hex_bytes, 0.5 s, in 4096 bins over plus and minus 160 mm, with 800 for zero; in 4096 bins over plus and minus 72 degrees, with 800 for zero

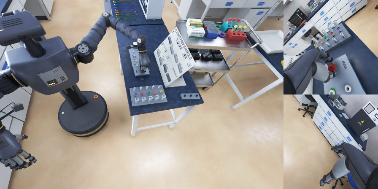R -426 628 74, 0 100 0, 58 0 -81, 96, tips 15 -12 123, 21 106 124, 4 106 125, -13 107 122, -28 104 102. L 75 790 700, 1 100 0, -33 0 95, 18, tips 16 -29 124, 24 -61 126, 7 -63 125, -10 -42 56, -22 -41 51. Base. Camera 1663, 8 86 51, 100 -9 0

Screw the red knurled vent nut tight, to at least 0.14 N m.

80080080080080080000080080080080080080080080080080080080080080080080280E7F7808800DD8F7D800800800800800800800800800800800800800800800800800800
